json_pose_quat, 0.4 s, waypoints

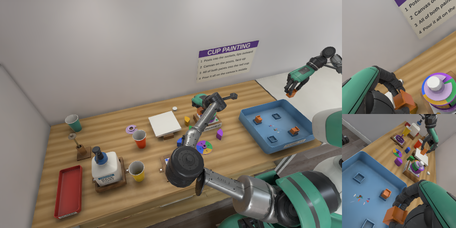R 533 -274 210, 1 0 -100, 0 100 0, 23, tips 15 27 124, 23 65 125, 6 66 124, -10 43 56, -22 42 51. L 602 220 171, 18 0 -98, -98 -7 -18, 24, tips 16 -28 124, 24 -66 125, 6 -66 125, -10 -43 56, -22 -42 51. Base. Camera -7 553 848, 67 -19 -72, -30 -95 -3
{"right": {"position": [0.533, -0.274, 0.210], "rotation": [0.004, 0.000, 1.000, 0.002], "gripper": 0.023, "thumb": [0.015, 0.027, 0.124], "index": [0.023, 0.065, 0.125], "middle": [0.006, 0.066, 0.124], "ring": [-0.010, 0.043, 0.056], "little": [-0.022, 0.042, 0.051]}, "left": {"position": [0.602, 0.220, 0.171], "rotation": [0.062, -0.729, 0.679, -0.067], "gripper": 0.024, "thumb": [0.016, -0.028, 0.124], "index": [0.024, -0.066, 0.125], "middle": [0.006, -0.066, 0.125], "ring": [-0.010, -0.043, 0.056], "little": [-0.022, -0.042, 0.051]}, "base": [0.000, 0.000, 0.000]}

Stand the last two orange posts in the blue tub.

{"right": {"position": [0.536, -0.271, 0.089], "gripper": 0.009, "thumb": [0.015, 0.039, 0.121], "index": [0.023, 0.059, 0.124], "middle": [0.006, 0.060, 0.122], "ring": [-0.011, 0.043, 0.056]}, "left": {"position": [0.602, 0.219, 0.171], "gripper": 0.009, "thumb": [0.017, -0.038, 0.122], "index": [0.023, -0.061, 0.124], "middle": [0.006, -0.062, 0.123], "little": [-0.021, -0.041, 0.052]}}
